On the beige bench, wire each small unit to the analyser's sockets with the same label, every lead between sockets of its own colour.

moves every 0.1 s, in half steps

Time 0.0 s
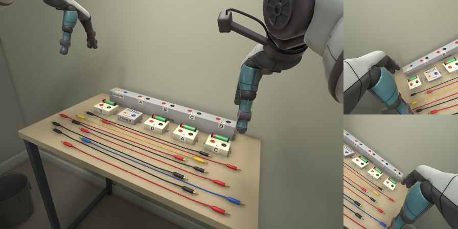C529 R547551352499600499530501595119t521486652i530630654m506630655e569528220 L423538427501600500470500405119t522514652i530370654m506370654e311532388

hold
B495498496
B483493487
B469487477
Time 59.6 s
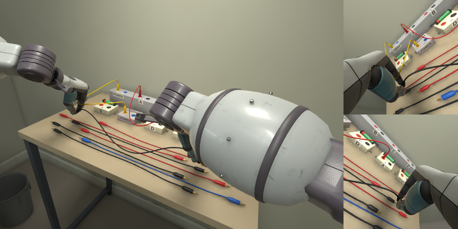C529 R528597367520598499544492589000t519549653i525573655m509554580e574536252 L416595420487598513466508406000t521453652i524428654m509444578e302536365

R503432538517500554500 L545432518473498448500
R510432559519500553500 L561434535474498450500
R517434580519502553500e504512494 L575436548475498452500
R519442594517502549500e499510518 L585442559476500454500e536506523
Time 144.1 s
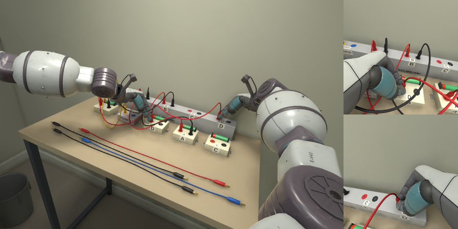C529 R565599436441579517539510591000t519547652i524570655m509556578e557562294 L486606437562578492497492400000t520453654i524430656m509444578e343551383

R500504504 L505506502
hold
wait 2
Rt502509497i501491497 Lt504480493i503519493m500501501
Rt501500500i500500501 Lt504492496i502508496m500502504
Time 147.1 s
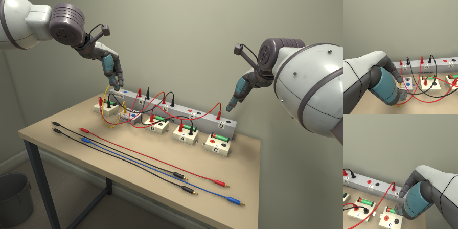C529 R562574410468594509545507589009t521537653i523579655m508554593e569538267 L457567423535594498493501400009t522463653i523421655m509446593e323527372

R415496400487500464500 L407474473510508539500e462508488
R416508397484500463500 L406486474510508539500e464510487
R418514396484502463500e507482460 L404498474511508541500e462518488
R418522398483502462500e507500477 L405510476514508542500e463514486
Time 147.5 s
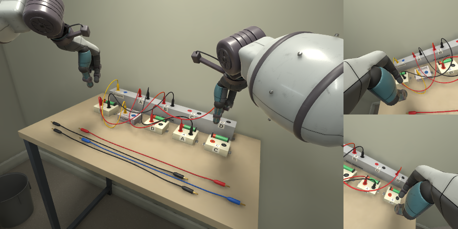C529 R544575385498600500548501588009t521537653i523579655m508554593e572531254 L433564417506600507486508401009t522463653i523421655m509446593e314529369

R421532399482502458500e504506494 L405522476515508544500
R425544402481504456500e499510513 L405542478514508548500
R426558406479504452500e491496530 L408560479515510550500
R434570418479504452500 L418584483516510552500
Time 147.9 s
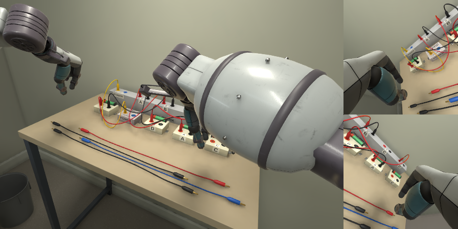C529 R530584363531594488549495587009t521537653i523579655m508554593e572532254 L412573413474595519476513404009t522463653i523421655m509446593e306530365

R444578433481504452500 L431604487515510550500
R460588452482504458500e466482578 L448622490513508545500e503530512
R473592468483504462500e462486584 L466624493513506540500e525528522
R484584483486502469500e466502578 L482612495510506533500e534528527
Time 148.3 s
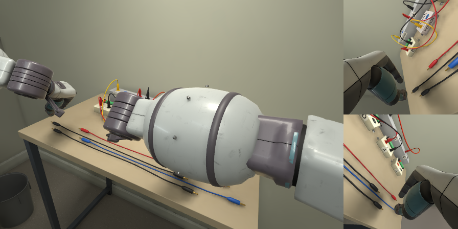C529 R523601353557579478549489587009t521537653i523579655m508554593e566530268 L401597412448580531466514407009t522463653i523421655m509446593e306536367

R491576493490502476500e475518568 L494596496506506524500e535526524
R497558497492502486500e483520547 L498570496504502514500
R497540499e493518525 L499548498502500505500
R499522498e498512510 L499524498501500502500
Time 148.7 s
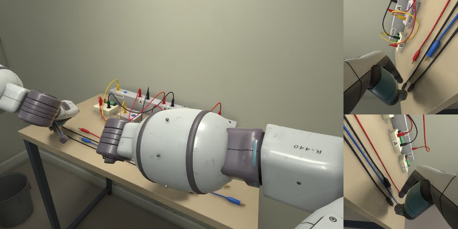C529 R523612353563573475548488587009t521537653i523579655m508554593e563533278 L400611411442574533464513408009t522463653i523421655m509446593e311541371

R499508498 L499508498
hold
hold
R498512501497500493500 L501512502502500505500
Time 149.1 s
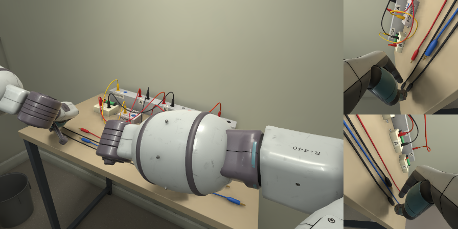C529 R523612352563573474548488587009t521537653i523579655m508554593e563534279 L400611411441574533464513408009t522463653i523421655m509446593e312541371

R498522501494500485500 L503524501506500513500
R497534503491500480500 L503534501509498520500
R498536505490500478500 L502536499512498523500
R496532502493500484500e476506541 L502530499509498516500
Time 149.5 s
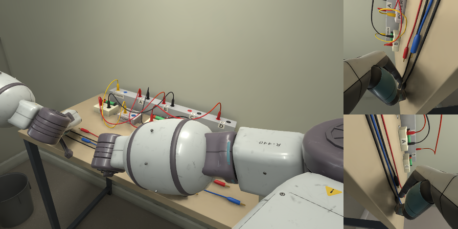C529 R523618353573562470547487587009t520538653i523579655m508554593e558536288 L400617411432562538463514408008t519462652i523421655m509446593e320543375

R497520499 L502522499
R499512498 L498516501t504501501
Rt506497501 Lt507502502
Lt508503502
Rt508495502 Lt509504502
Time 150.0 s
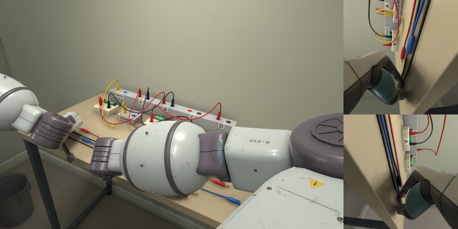C529 R522619352574560470546487588006t517540652i523579655m508554593e556537291 L401618411430561538463515408007t516460652i523420655m509446593e323544376

R503508501t506498501i500498500 Lt508501502i500503500
Rt505502501i500495500 Lt506497501i501506500
R503510503t505503501 Lt506496501
Ri501494500 L495514504t506494500i501508499e499496498
Rt505505501i501493500 Lt506493500i502510499e499496498
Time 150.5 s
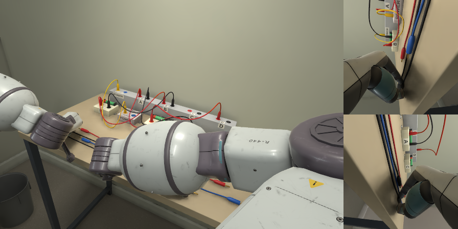C529 R522619352574560470546486588004t516541653i523577656m508554593e556537291 L401618411430561538463515408004t516458653i523422656m509446593e323544376

Rt505506500i501492499 Li501510499
Rt505507500i501490499 Lt505494500i501510499
Rt504507500i501490499 Lt505495500i502512498
R503510501t504501500 L496514502t505499500i502510498
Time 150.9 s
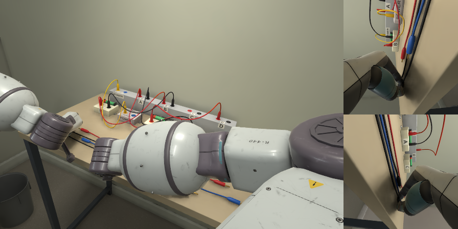C529 R522619353574560471546486588000t517546654i524574657m508554593e556537291 L401618411431561539463516408000t517453653i523424657m509446593e324543376

R503502501t505507498i502488496m500500498 L496506502t505493498i502515496m500500499
R501490502499500507500t505514495i503482493m500499496 L501494502494500496500t506486495i504522492m500501496
R500474504503500512500t506521493i504478491 L507476501492500491500t506481493i505526490
R501454506506500515500t504518494i503483494m500500496e517476464 L515458500492500486500i504523492m500500496
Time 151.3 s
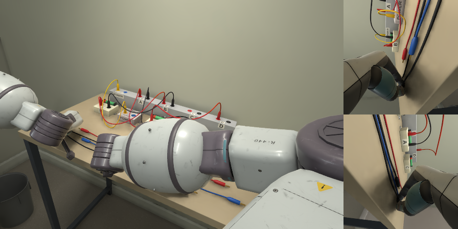C529 R522617354572563471547487588000t519545653i524570656m508554590e557536288 L401616411432564537463514408000t519454653i525429656m509446590e321543376

R505440511510500522500t503512496i502489496m500500496e525470448 L527440501490500478500t503485495i501514495m500500496
R510430518512498528500t503511497i502490497m500500496e532476434 L538432503486500473500t503490497i500510497m500500496
R520428526515498535500m500500496e542486416 L554428505483500466500t503489497m500500496
R530424535518498540500m500500496e544492406 L572424506481500460500t503490497m500500496
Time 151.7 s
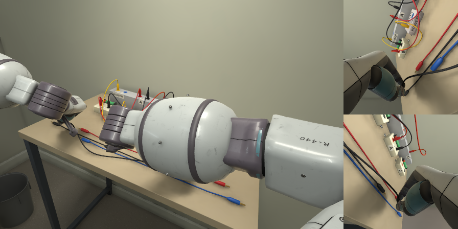C529 R523604357559578477548489587000t519545653i525571656m508554585e563531275 L410603412446578530466512407000t518454653i524428656m509446585e318538373

R539426540520498546500i501489496m500500496e545504402 L588424501478500455500t503489496i502512496m500500496
R544430542522498549500t502513496i501487495m500500496e540514406 L599428496477502453500t503487496i502514496m500500496
R550436546522498549500t503515495i502485495m500501497e535520415 L605436496477502451500t504485495i503515495m500499497
R552442549522498549500t503517494i503484494 L607442499477500451500t504483494i503517494
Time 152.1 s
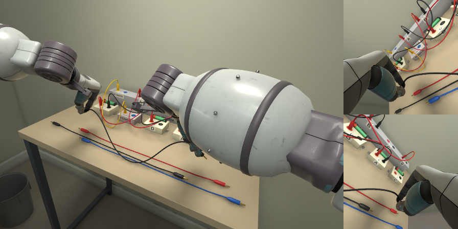C529 R531590367529595489550494586000t519546653i524571655m509554580e571533257 L431588410475595516468508405000t518454653i524429656m509446580e320535373

R555448550522498549500t503518494i503482494m500502498 L607450506477500451500t504481494i503519493m500498499
R558454553522498549500t504519493i504479492 L610456513478500451500t504479493i503520492m500499499e531516515
R562460556523498549500 L610460526478500451500e535516515
R562464556523498549500i503480492 L610464537478500451500e536524517
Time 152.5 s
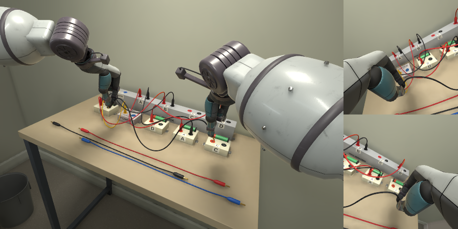C529 R539581377499600502551499586000t518547653i525571656m508556579e575539247 L453579412505600502470503405000t518453653i524429656m509444579e328537377

R564472557523498549500 L608472547477500453500
R563476560523498547500 L607480556480500454500
R563486560521498543500e505532507 L604488559481500456500e553544523
R559492560519498538500e500526515 L603494556482500460500e558540518
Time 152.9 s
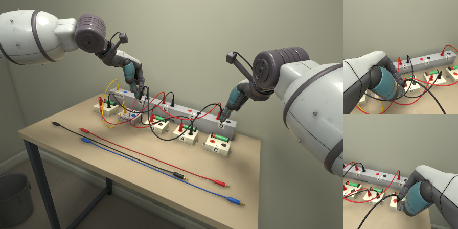C529 R552574391462591517548504587000t517546653i525570655m508556578e577546246 L480572422540591484470497405000t518453653i525429656m509444579e338545381

R548498551515500530500 L593498542487500466500
R538502542510500524500 L579502531491500475500
R526504530507500516500 L556506519495500483500
R515504520507500510500t506516495i503484494 L538508512497498488500
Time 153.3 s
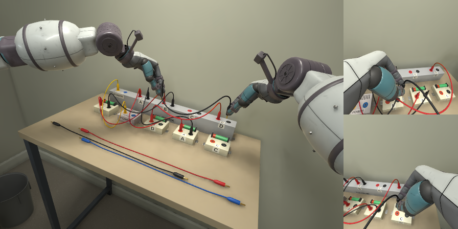C529 R560573401446581523547506588000t517546653i525570655m508556578e576550251 L497571429555580477468494405000t518453653i525429656m509444579e350551384

R507502510t505511497i501489497 L518506505
Rt505509498i501491498 Lt505485495i502514495
R499500498500502500500 Lt504490497i501509497
Ri502490497 L500502500
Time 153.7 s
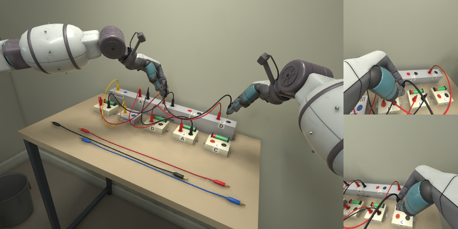C529 R561573402445580525547505588000t519546653i524571656m508556578e576551252 L499571430557579477469495405000t518453653i525429656m509444579e351553384

Rt503510497 Li501510497
hold
hold
hold
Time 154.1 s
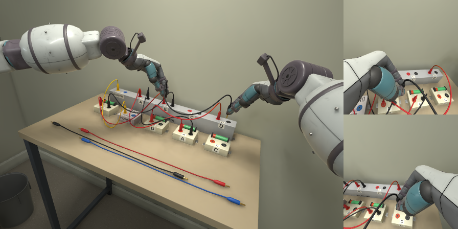C529 R561574402445580525548505588000t519546653i525571656m508556578e576551252 L500572430557579477469495405000t518453653i524428656m509444579e351553384

hold
hold
hold
hold
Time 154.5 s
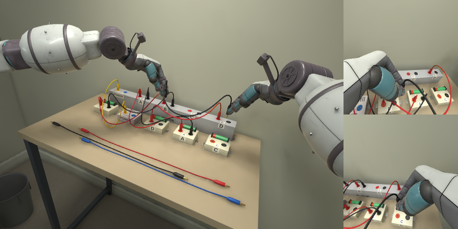C529 R561573402445580525548505588000t519546653i525571656m508556578e576551252 L500572430557579477469495405000t518453653i524428656m509444579e351553384

hold
hold
R506498515 L498498501500498500500
R516498532500498500500 L498498501500494500500
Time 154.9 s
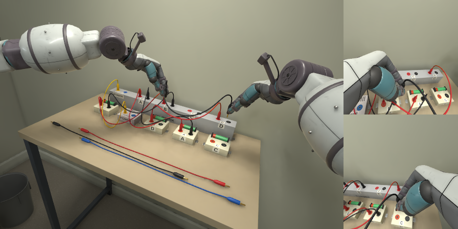C529 R562573404445580525547505588000t519546653i525571656m508556578e576551253 L499571430558579478470495405000t518453653i524428656m509444579e351553384

R527500556e483498560 L497500503498484501500
R534504573499496498500e473498584 L495506504497474499500e502484499
R535508576499496498500t503511497i501489496e468498586 L495516502497468499500
R533512571500496500500t503513496i501487495 L497522499497464499500
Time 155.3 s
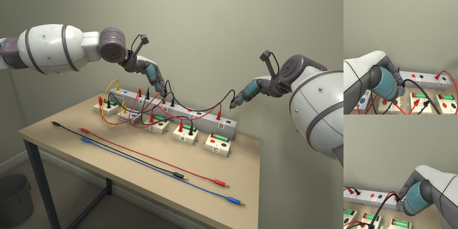C529 R569574418444580522544506589000t519546653i525571656m508556578e571551268 L498573431562578488489493401000t518453653i524428656m509444579e351550384

R529518562499496498500t503514496i502486495 L499534492496462502500t503489497i502512497
R525526552499496498500t503516494i502484494 L503542488496462502500
R521534543501496497500t504518494i503482494 L504556485498464501500t502487496i502514495e528508503
R518540536501496497500t504520493i503480493 L504566485498466501500t503485495i502516494e528514503
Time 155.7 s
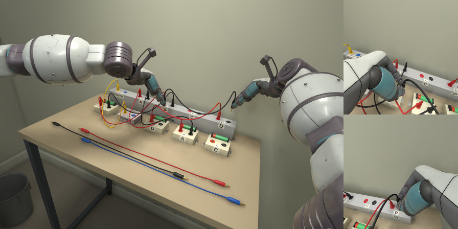C529 R574580429444580520541506591000t518546653i524571656m509556578e564554284 L499583429563578503516491402000t518453653i524429656m509444579e355551384

R514542527 L500570496498472501500t505484495i503519493e523520503
R508542518500498500500 L494568511498478501500t505482495i503521493e519522503
R504540509t505517495i503484494 L492560517498488501500t505484495i503518494
R502536505t504511497i502489496 L495548513t504490497i502512496
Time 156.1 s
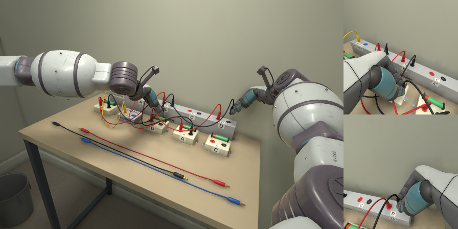C529 R575589432443580519539506592000t518546653i525570656m509556578e560558290 L498596431562578510529489405000t518454653i524430656m509444579e358556385

R503524501t504509498i502491497 L497536508t504490497
R500518500i501491497 L498522501
L500510500
R502502499t503510497
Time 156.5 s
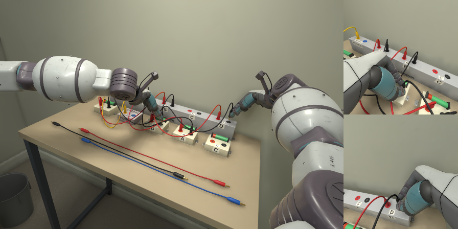C529 R575592432443580519540506592000t519546653i524571656m509556578e560560290 L498600432562578510529490405000t519455653i524430656m509444578e358559385

hold
hold
hold
hold
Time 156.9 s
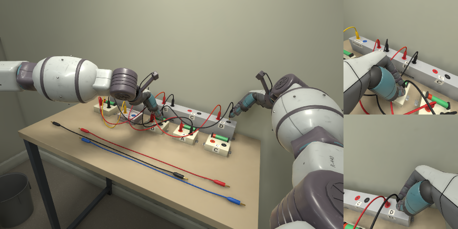C529 R575592432443580519540506592000t519546653i524571656m509556578e560560290 L498600432562578510529490405000t519455653i524430656m509444578e358559385

hold
R500504500 L497504499
R500506500 L496508500
R500510500 L498510501
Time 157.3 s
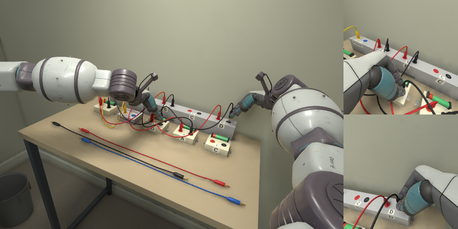C529 R575593432444580519540506592000t519546653i524571656m509556578e560561290 L497601432562578510529490405000t519455653i524430656m509444578e357560385

R500512500 L500512500
R500516500 L502514499
R500514500 L500514500t504488497i502512496
R498510501 Lt504486496i503514495
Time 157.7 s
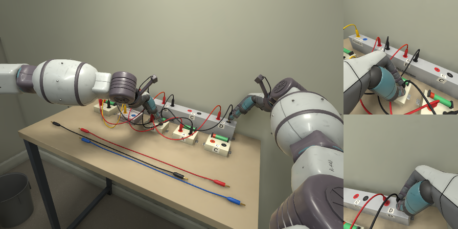C529 R575595432443580519540506592000t519546653i524571656m509556578e561562289 L497603432562578510529490405000t519455654i524430656m509444578e357561385

Lt504484495i503516494
Rt502511497i502490497 L503506501t504482495i503518494
Rt502513496i502488496 Lt504480494i502519493
Rt502515495i502486495 Lt504478493i503521492
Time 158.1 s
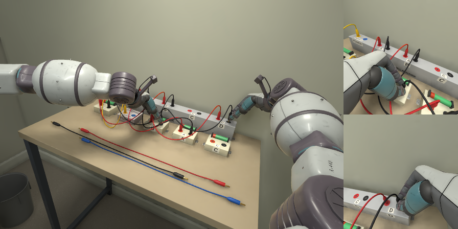C529 R575595432443580519540506592000t519546653i525571656m509556578e561562289 L497603432562578510529490405000t519454654i524430656m509444578e357561385

R501504502t502516494i502484494
Rt503518494i503482494
Rt504520493i504481493
Ri503481493 L503504501500496500500
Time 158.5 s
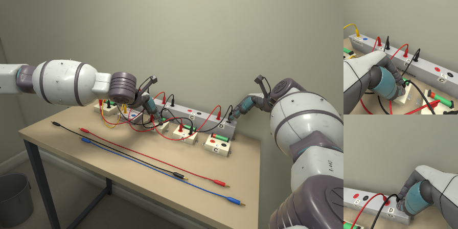C529 R575595432443580519540506592000t518547653i526570656m509556578e561562289 L497604432562578510529490405000t519454653i526430656m509444578e357561385

R501510502 L504506498500482500500e527492501
R502516504e499500498 L507506497500466500500
R502524504 L508506494500458500500
R503524503 L508508494500454500500
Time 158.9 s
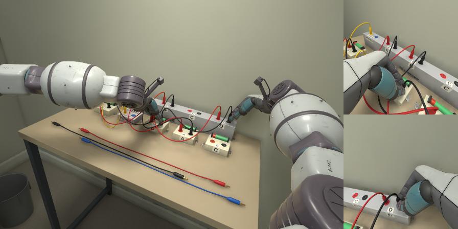C529 R575597432443580519540506592000t518547653i524570655m509556578e560562290 L497604431558578524550489414000t519453653i526430656m509444579e365560385

R502530504 L507508495501454502500e573500497
R502534504 L507510495501456502500e572496495
R502536504 L505514498501472502500
R502538504t504518494i503480493 L503520501
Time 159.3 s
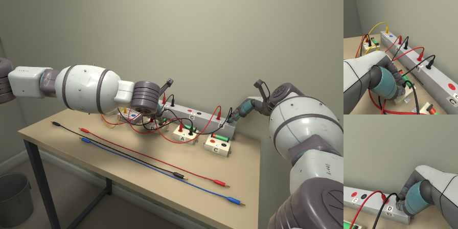C529 R575599432443580520539505592000t519547653i524570655m509556578e560564290 L498605430551578537569489429000t519453653i526430656m509444579e376560384

R500538504 L502526505
R501536506 L503534507
R500522504 L505540507498498501500
R500508504 L505542507
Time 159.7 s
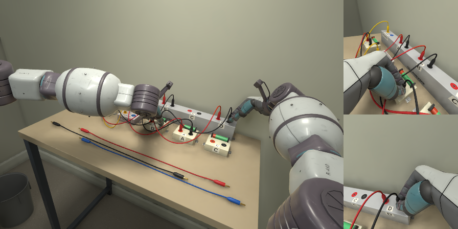C529 R575598432443580520540505592000t519547653i524570656m509556578e560564290 L497607430551577538570489429000t520453654i526430656m509444579e377562384

R500506504 L505542507
L505538507
L505522507
L505508507e506492499
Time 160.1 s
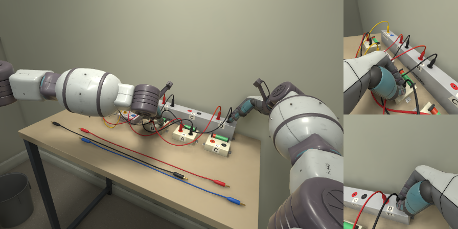C529 R575598432444580520540506592000t519547653i524570656m509556578e560564290 L497607430551577538570489429000t520453653i527430656m509444579e377563384

L505506507
L504508505
hold
hold
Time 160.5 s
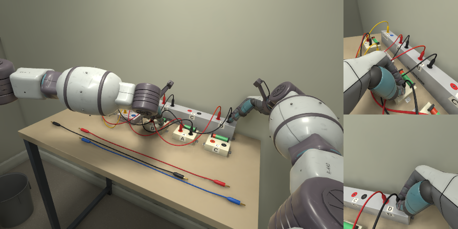C529 R575598432444580519540506592000t519547653i524570656m509556578e561563290 L498606431550578538570489429000t519453653i526430656m509444579e377561384

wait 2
Rt503509497i502490496 Lt505482494i502519493m500500501
Rt500501500i500499500 Lt503493497i500508496m500501506
Rt500499500i500501500 Lt503505499i499495499m500501511
Lt502509500i498490500m500499509
Rt500499500i500501500 Lt503510500i498491499m500499509
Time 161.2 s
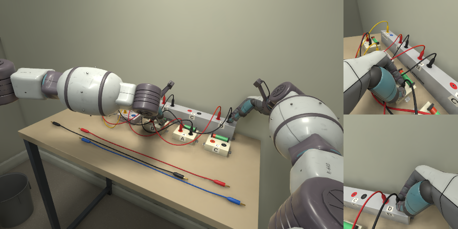C529 R575598432443580519540506592000t519545653i524572656m509556578e561563290 L498607430550578538570490429003t521459653i525426655m509445588e377561384

Lt502508501i497491500m500500508
Rt500495500i499505500m500500501 Lt501503501m500501508
Rt501492500i498509499m500501504 Lt500500501i497493500m499500505
R499500503t502493500i499508499m500500506 Lt500499500i497493500
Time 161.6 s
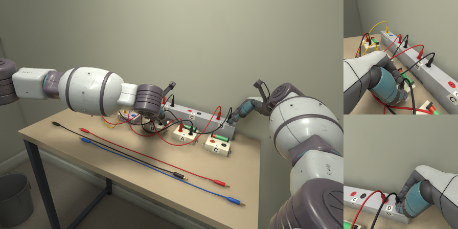C529 R576599432443580519540506592008t519539653i523578655m509556581e561564289 L499606430549578538570490429009t522464654i524423654m508446596e378561384

Rt502497500i499504499m500498509
Rm500499505 Lm500500501
Rt501500500i500499500m500500503 Li497492502m500501500
R503496501m500500503 L488506507
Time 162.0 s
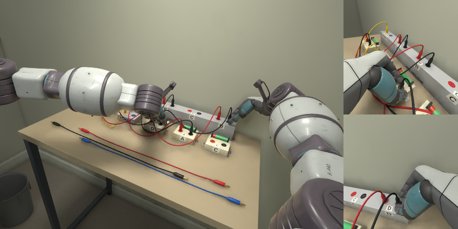C529 R576599432443580519540506592010t521537653i523580655m509555587e561564289 L499606430549578538570491429009t522463653i523422654m508446597e379561384

R509486500m500500503 L482498504m500500499
R520472496m500500503 L474482496i497492501m500500499
R529456492m500500503 L466464487m500500498
R541438484 L455444478i497491501m500500498e460474502
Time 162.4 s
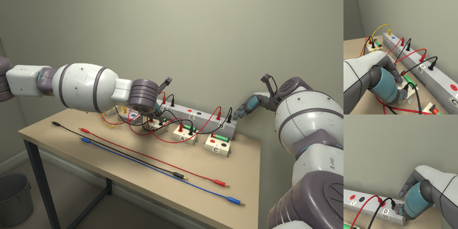C529 R581592431443580519539506592009t521537653i523579655m509555592e560561291 L494602428550578538570490429010t522463653i523419655m508446595e374559385

R550420478 L450428470e454458500
R538420468498500490500 L444418467500504509500m500499498
R509440455491502475500e531446445 L440418467496514526500i499501500
R485462441487502466500 L436422469495522539500i501505499
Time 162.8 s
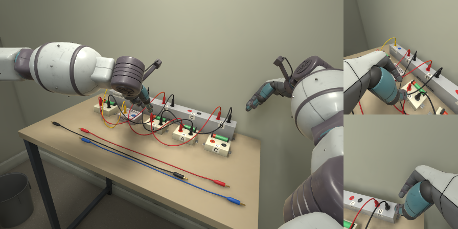C529 R586578423453587516541505591009t521537653i523579655m509555592e561552287 L482586421543584534566496425013t522463653i522415656m508445593e365549384

R468474427486502463500 L433428470495526544500i501506499
R458486418488502462500 L428438470496528545500i501505499e457434486
R451496412487504460500e537458399 L424448470494528546500e449416479
R448504407484504459500e526458410 L421456469495528548500e453408472
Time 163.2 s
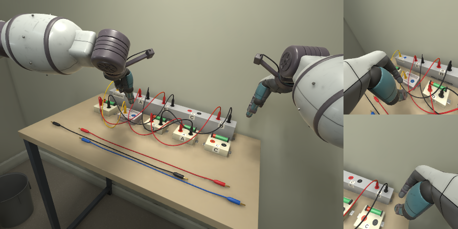C529 R579576405480598509544501590009t521537653i523579655m509555592e571543265 L466574414520595525548513413010t522463653i523421655m508445593e355534381

R446508401483502457500e519464420 L423466468495528548500e456424473
R445516399482502458500e515474428 L427480467496528550500e461452480
R448526401482502460500e512482438 L432498469494530551500e467468484
R451534402482502460500e510488448 L434512470493528549500e469474485
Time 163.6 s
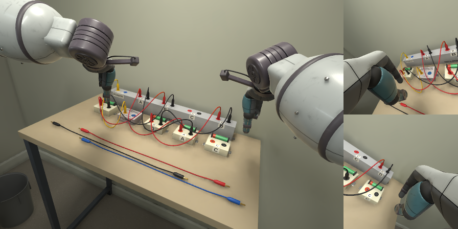C529 R569580383511599499545496589009t521537653i523579655m509555592e575537249 L449571407490597521521523405010t522463653i523421655m508445593e346522376

R452542401482502458500e508494457 L440528472495528548500e476482489
R454548400482504458500e505498467 L444544472495528548500e484492494
R458556403482504458500e504502479 L452566475495528548500e494504501
R459568407482504458500e502506490 L460586478495528548500e509510505
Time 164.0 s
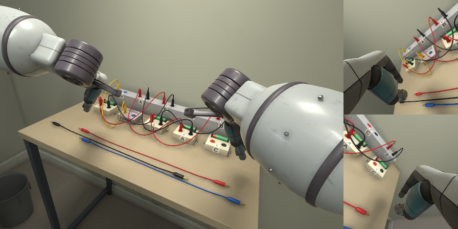C529 R561590361541590488545491589009t521537653i523579655m509555592e576537240 L436582401461589523493522403010t522463653i523421655m508445593e342520375

R466580417482504460500e502510505 L470606482496528545500e517518510
R473584429484504463500e500514520 L481614486496526541500e531528515
R482580449485504470500e499516529 L490608491497520532500e536532517
R488570468489504479500e497516534 L496590495497514523500e535532515
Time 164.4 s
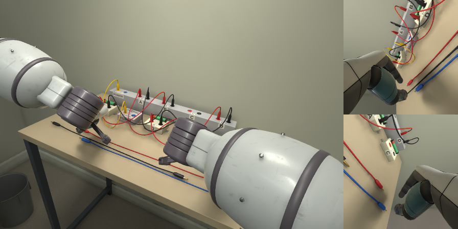C529 R557605347561576480544488589009t521537653i523579655m509555592e577540241 L432604399443576530471515405010t522463653i523421655m508445593e348525378

R495554485493502488500e499512527 L499564498497508514500e526526510
R498538495 L499542498e514518507
R499518498 L499520498
hold
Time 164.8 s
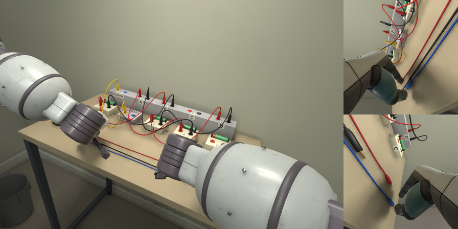C529 R556612346564574478544488589009t521537653i523579655m509555592e577542245 L432611399440574530468513406010t522463653i523421655m508445593e352530380

hold
hold
R500512500497500493500 L503510501502500505500
R500524500494500485500 L503522501506500513500
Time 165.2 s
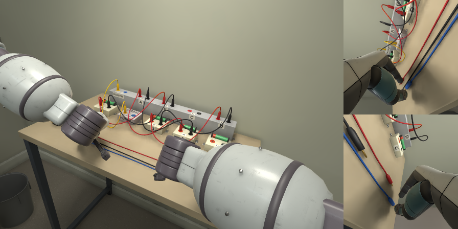C529 R556613345566571477544488589009t521537653i523579655m509555592e576542246 L432612399438572531468513406010t522463653i523421655m508445593e353530380

R499534503491500480500 L503534501510502522500
R498536505490500476500 L504538500510502524500
R497532503493500484500 L504532498507500516500
R498520501e494502520 L500522500e525508502
